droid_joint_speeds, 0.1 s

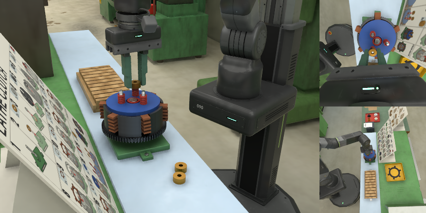R joints -12 29 82 0 69 -63, 546 34 141, 0 0 -100, 97 -26 0, 24. Torso joints 390. Base. Camera 1024 593 429, -64 -64 -43, -71 70 0

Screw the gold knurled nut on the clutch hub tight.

[0.00, 0.00, 0.01, 0.00, 0.01, 2.21, 0.86, 0.000, 0.000, 0.000, 0.00]
